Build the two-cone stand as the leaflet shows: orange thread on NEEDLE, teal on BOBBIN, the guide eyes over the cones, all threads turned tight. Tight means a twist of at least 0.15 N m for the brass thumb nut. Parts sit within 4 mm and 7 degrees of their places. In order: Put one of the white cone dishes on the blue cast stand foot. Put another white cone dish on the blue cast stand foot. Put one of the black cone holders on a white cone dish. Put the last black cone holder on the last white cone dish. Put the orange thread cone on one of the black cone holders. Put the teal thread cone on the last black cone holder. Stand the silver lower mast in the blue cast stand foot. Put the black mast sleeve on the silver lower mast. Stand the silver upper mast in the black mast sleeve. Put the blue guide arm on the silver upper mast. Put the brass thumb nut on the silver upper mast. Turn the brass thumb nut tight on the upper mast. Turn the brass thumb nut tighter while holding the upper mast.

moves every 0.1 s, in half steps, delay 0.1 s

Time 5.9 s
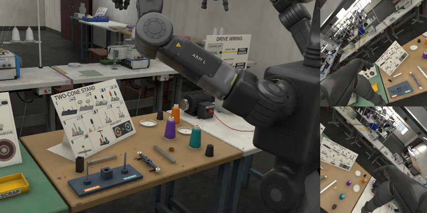C519 R558513621500600500431500572096t515488623i523606624m506606625r490540566l479539560e634515595 L480515537500600500569500428096t515512623i521394624m504394625r487393622l472396602e498528472

R560506509500506500500 L484484448e497484442
R576530509500508500500 L475514425500498500500e485502409
R589552511500512500500 L468544410500492500500e477522384
R595564512500514500500 L470564403500484500500e481532371
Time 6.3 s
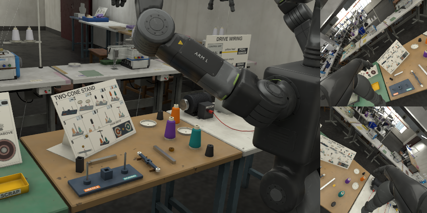C519 R567514623500600500433500575096t515488623i523606624m506606625r490540566l479539560e642517598 L478513529500600500569500428096t515512623i521394624m504394625r487393622l472396602e498526463

R597570512500516500500 L478576404500480500500e489538370
R598574510498516500500 L488586407500476498500e495550382
R598574508498516500500 L499586409500476498500e500556393
R598570506498516498500 L505586410500476498500e504564402
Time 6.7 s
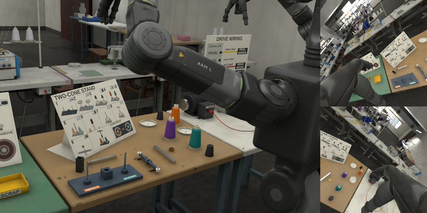C519 R585527626500600500441499581096t515488623i523606624m506606625r490540566l479539560e661528604 L473527511499600500577500437096t515512623i521394624m504394625r487393622l472396602e495533439

R600570503500516498500 L509586410500478500500
R599570501500516498500 L511586409500480500500
R597572500500518500500 L513584407500486498500
R597574498498518500500 L515580407
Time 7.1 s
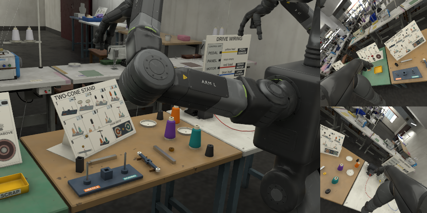C519 R603541627500600500450500587096t515488623i523606624m506606625r490540566l479539560e679539604 L474544494500600500586500449096t515512623i521394624m504394625r487393622l472396602e497546421

R595576498500518500500 L514574417
R591576499500518498500 L511566436
R589582499500518498500 L506556461
R585582500498518498500 L501546482
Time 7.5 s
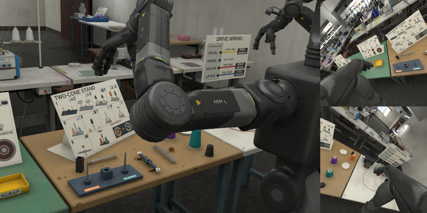C519 R621556626500600501461499592096t515488623i523606624m506606625r490540566l479539560e696551599 L477559478500600500587500451096t515512623i521394624m504394625r487393622l472396602e505557404

R575576499498518500500 L499528496
R563566501500516500500
R547552501500512500500
R533538501
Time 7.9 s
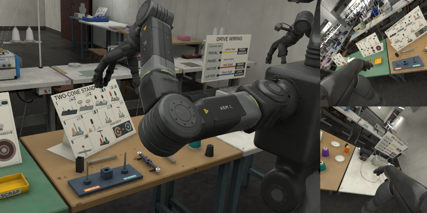C519 R636570626499600500472500596096t515488623i523606624m506606625r490540566l479539560e709562588 L477565476501600500587500451096t515512623i521394624m504394625r487393622l472396602e509560399

R518520499500504498500
hold
R498500502
hold
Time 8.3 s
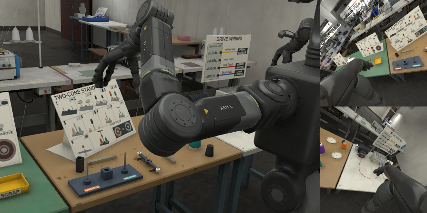C519 R641575626500600500475500597096t515488623i523606624m506606625r490540566l479539560e713565584 L477565476501600500587499451096t515512623i521394624m504394625r487393622l472396602e509560399

hold
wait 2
R498498502 L496498503
hold
hold
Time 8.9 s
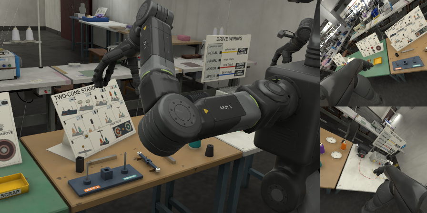C519 R640575626500600500475500597096t515488623i523606624m506606625r490540566l479539560e713565584 L477565476501600500587499451096t515512623i521394624m504394625r487393622l472396602e509560400

hold
hold
B504500507
B510501518
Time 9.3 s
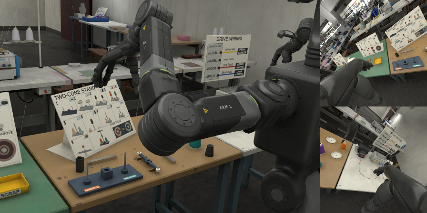C519 R640575626500600500475500597096t515488623i523606624m506606625r490540566l479539560e713565584 L477565476501600500587499451096t515512623i521394624m504394625r487393622l472396602e509560400

R495500505 B518502532
R491502507498500500500 B525504544
B531505555
B536506564
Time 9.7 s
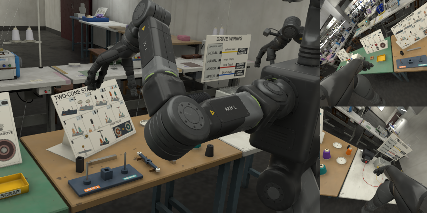C519 R620575633500600500465500594096t515488623i523606624m506606625r490540566l479539560e700564597 L473565468501600500592500460096t515512623i521394624m504394625r487393622l472396602e511560396

B541507573
B543508577
B545508580
B545508581
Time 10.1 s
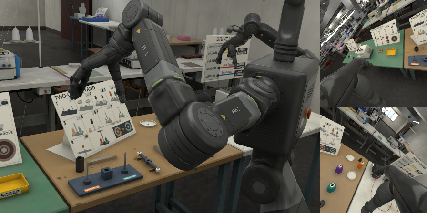C519 R576576642500600499447500585096t515488623i523606624m506606625r490540566l479539560e664564621 L467565449501600500598499480096t515512623i521394624m504394625r487393622l472396602e518560387

B543507578
L500500498 B542507575
B537506566
B533506559
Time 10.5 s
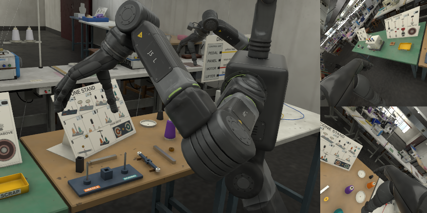C519 R529576640500600500430500571096t515488623i523606624m506606625r490540566l479539560e619565639 L464565428501600500600499502096t515512623i521394624m504394625r487393622l472396602e529560379

B526504547
B520503535
B512501521
B505500509
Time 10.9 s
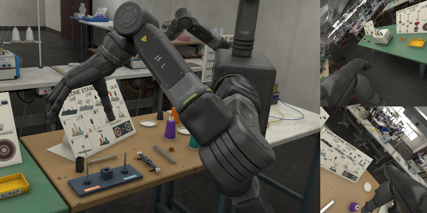C519 R502576634501600500421501562096t515488623i523606624m506606625r490540566l479539560e588564646 L464565416501600501599499514096t515512623i521394624m504394625r487393622l472396602e537560375

hold
hold
hold
hold
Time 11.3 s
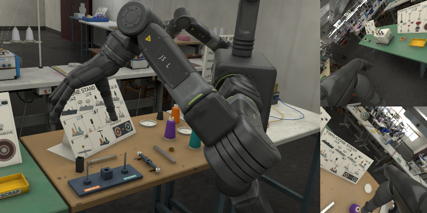C519 R502575634500600500421500561096t515488623i523606624m506606625r490540566l479539560e585565646 L466565416500600500599500515096t515512623i521394624m504394625r487393622l472396602e538560375

hold
R503492508
R515490518
R529514530
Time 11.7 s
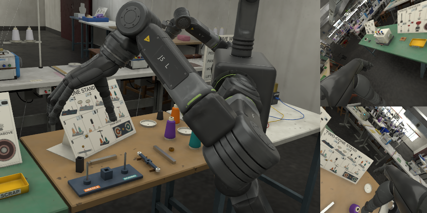C519 R502575635500600500421500561096t515488623i523606624m506606625r490540566l479539560e585565646 L465565415501600500599499515096t515512623i521394624m504394625r487393622l472396602e537560375

R538548535500502500500
R544578540500506500500
R547590542500508500500e586540463
R547596542500512500500e583538457
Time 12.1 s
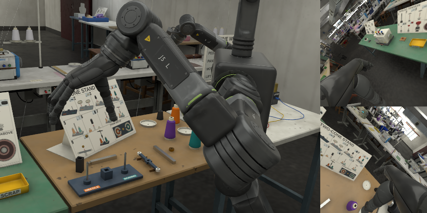C519 R510584642500600500422500563096t515488623i523606624m506606625r490540566l479539560e596569643 L466565416500600500599499515096t515512623i521394624m504394625r487393622l472396602e537560375

R546598540500514500500e578532456
R546598538500514500500e574524453
R550602539500514500500e566522452
R550596539500516500500e562520452
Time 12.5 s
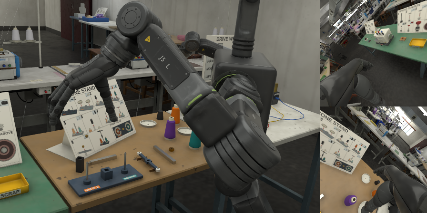C519 R519603649500600499428501569096t515488623i523606624m506606625r490540566l479539560e611575635 L466565415501600500599499515096t515512623i521394624m504394625r487393622l472396602e537560375

R550600539502516500500e552520454
R548596537502516500500e544520457
R548600537500516500500e539518460
R546598538500516500500e531520465
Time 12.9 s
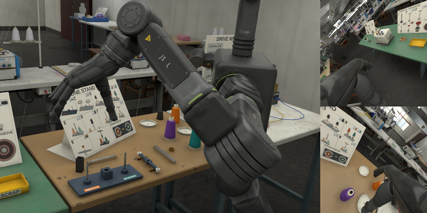C519 R528621657500600500435500576096t515488623i523606624m506606625r490540566l479539560e621579627 L466565415500600500599500515096t515512623i521394624m504394625r487393622l472396602e537560375

R548600537500516500500e526520468
R546600538502516500500e520526471
R546600536500516500500e515520478
R542600536500514500500e507506491
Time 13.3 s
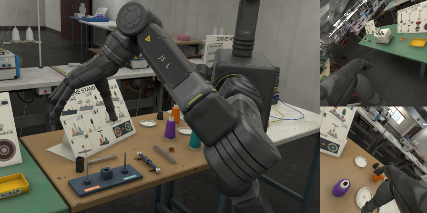C519 R538641664500600500443500582096t515488623i523606624m506606625r490540566l479539560e626583621 L466565415500600500599499515096t515512623i521394624m504394625r487393622l472396602e537560375

R541600534500514500500e501506496
R534592527502512500500e497516496
R523576519502510500500e495530493
R514554510e495528493
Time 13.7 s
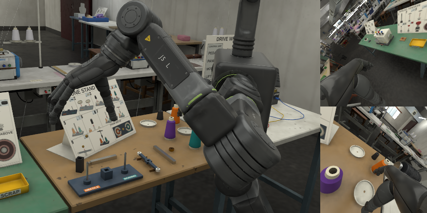C519 R545659670500600500451500587096t515488623i523606624m506606625r490540566l479539560e626585620 L466565416500600500599499515096t515512623i521394624m504394625r487393622l472396602e537560375

R505534505
R500518502
hold
R498500502
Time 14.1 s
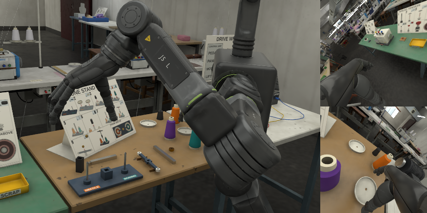C519 R546665671500600500452500588096t515488623i523606624m506606625r490540566l479539560e625589619 L466565416500600500599500515096t515512623i521394624m504394625r487393622l472396602e537560375

hold
hold
hold
R498510498500502500500
R498520498500504500500
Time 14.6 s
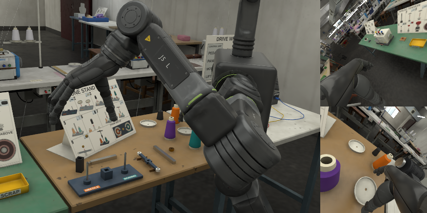C519 R546666671500600500452500588096t515488623i523606624m506606625r490540566l479539560e625589619 L466565416500600500599499515096t515512623i521394624m504394625r487393622l472396602e537560375

R500528498
R500530500500504500500
R500534500e495524493
R500536502e493526493
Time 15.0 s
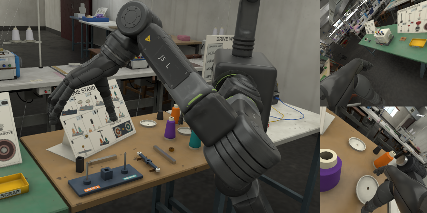C519 R547670671500600500454500589096t515488623i523606624m506606625r490540566l479539560e624592619 L466565415500600500599499515096t515512623i521394624m504394625r487393622l472396602e537560375

R498528500e493520495
R498518500e495512497
Re499506496
hold
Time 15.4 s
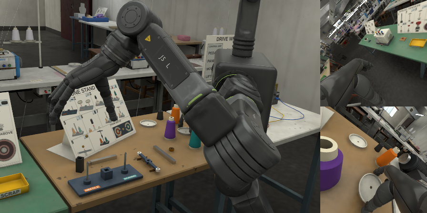C519 R546675671500600501454499589096t515488623i523606624m505606625r490540566l479539560e623596618 L466565415500600501599500515096t515512623i521394624m504394625r487393622l472396602e537560375

hold
Rm501500501
Rm502500501
Rt500505501i500491501m501493500
Rt500511501i500486501m501488500
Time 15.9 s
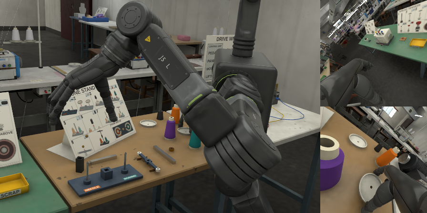C519 R547675671499600502455498589096t515488623i523605624m506607625r490540566l479539560e623597617 L466565415500600501599499515096t515512623i521394624m504394625r487393622l472396602e537560375

Rt500511501i501486500m501487500
R500506500496500499500t500514501i501495500m500486501
Rt500505501i500499500m500499501
R502508500t501508502i499495501m500499501r500500498l500500498
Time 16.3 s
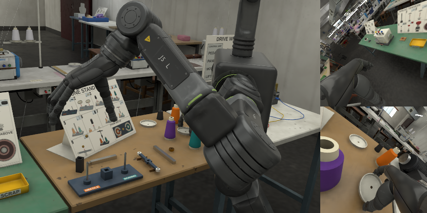C519 R546675671499600501454499589085t515496624i525596625m506597624r490540566l479539560e623596617 L466565415500600501599499515096t515512623i521394624m504394625r487393622l472396602e537560375

Rt501511502i498490502m500498501r500500497
Rt501512502r500500497l501500497
Rt501514501i499489501m500495501r500500497
Rr500500497l501501497
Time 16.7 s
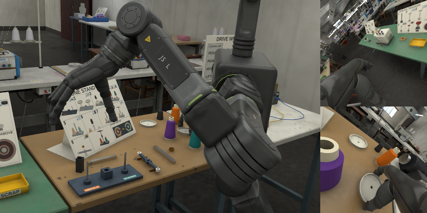C519 R546675671499600501454499589086t515496624i523596625m506598625r490540563l479539557e623596618 L466565415500600501599499515096t515512623i521394624m504394625r487393622l472396602e537560375

Rr500500497
hold
Rr500500497l500500498
R502506500
R502488500
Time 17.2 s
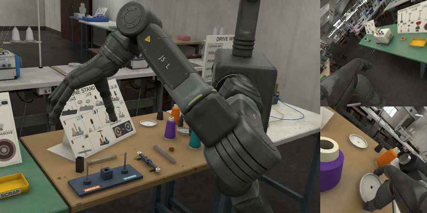C519 R546675671499600501454499589085t515496624i524595625m506597625r490540560l479540554e623596618 L466565415500600501599499515096t515512623i521394624m504394625r487393622l472396602e537560375

R500464498t502513502i499490501r500501498l500501498
R489434496e511466508
R472414490e508466511
R455400482500496500500i499489501m500497500r500501499l500501499e501464518
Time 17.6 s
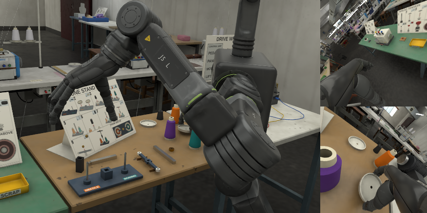C519 R546669671500600500455500589084t515496624i524595625m506596625r490541557l479541552e624592618 L466565416500600500599500515096t515512623i521394624m504394625r487393622l472396602e537560375

R442392476500492500500e490460528
R433396470500488500500e482466531
R426398464500488500500t500513501r499502499e473470536
R423404461500488500500e467480537
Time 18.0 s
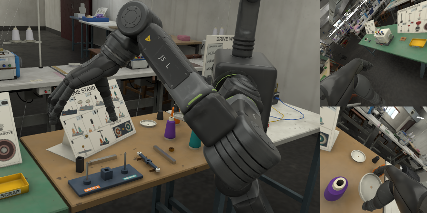C519 R537650666499600500451500587084t516496624i524595625m506596625r490541556l478542551e623586623 L466565415500600500599499515096t515512623i521394624m504394625r487393622l472396602e537560375

R423408455500486500500e458482541
R420414449500486498500e450482546
R419422441500486498500e441478549
R415432434498486500500e431474551
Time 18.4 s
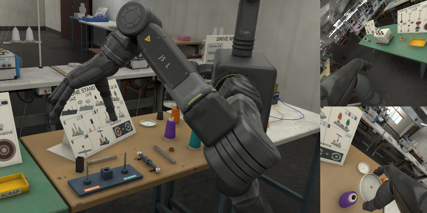C519 R523633658500600500444499583084t515497624i524595625m506596625r490543556l478542551e615582630 L466565416500600500599499515096t515512623i521394624m504394625r487393622l472396602e537560375

R414442426498484500500e422472550
R413454418500484500500e415466551
R416466409500484500500
R419482403500484500500
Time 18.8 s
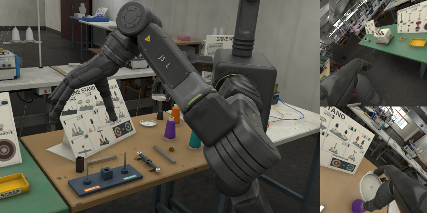C519 R507622644500600500436500577084t515497624i524595625m506596625r490543556l478542551e601577640 L466565416500600500599499515096t515512623i521394624m504394625r487393622l472396602e537560375

R424494398500484500500
R428504395500484500500
R430508395498484500500
R434514393498482500500
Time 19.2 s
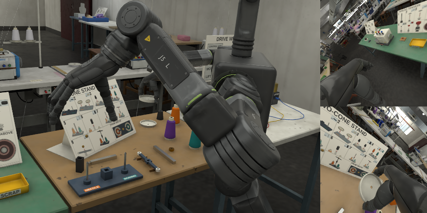C519 R493620625500600501428499570084t515497624i524595625m506596625r490543556l478542551e580566647 L466565415500600500599500515096t515512623i521394624m504394625r487393622l472396602e537560375

R435518390498482500500
R439522388500482500500
R441522389500484500500
R443524391500484500500
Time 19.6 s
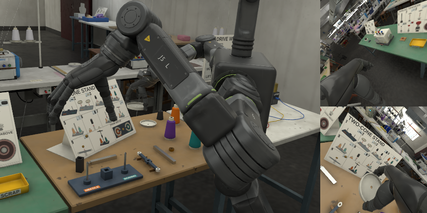C519 R481623605500600500421500561084t515497624i524595625m506596625r490543556l478542551e553557646 L465565415500600500599499515096t515512623i521394624m504394625r487393622l472396602e537560375

R443524389498484502500e367486447
R445524389498484502500e374490438
R445522389500484500500
R447522389500484500500
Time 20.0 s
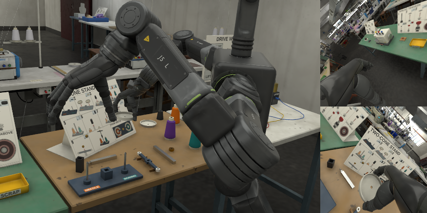C519 R471628583499600500415499553084t515497624i524595625m506596625r490543556l478542551e528554637 L465565415501600500599499515096t515512623i521394624m504394625r487393622l472396602e537560375

R447522389500484500500
R449522388498486502500
R449522388498486502500
R451524390498486502500
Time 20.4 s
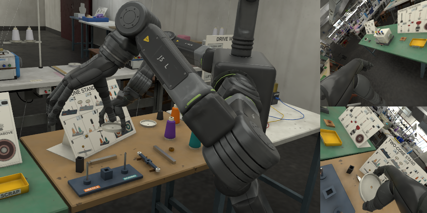C519 R460632562500600501410500544084t515497624i524595625m506596625r490543556l478542551e508556621 L465565415501600500599499515096t515512623i521394624m504394625r487393622l472396602e538560375

R451526390500486500500
R454528392500486500500
R454530394500488500500
R460532409498490502500
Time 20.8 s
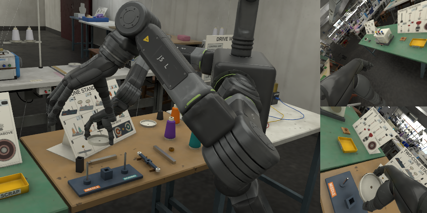C519 R451638540500600501407500536084t515497624i524595625m506596625r490543556l478542551e495561603 L465565415501600500599499515096t515512623i521394624m504394625r487393622l472396602e538560375

R469534428498492502500
R481532456
R491526477
R497514492
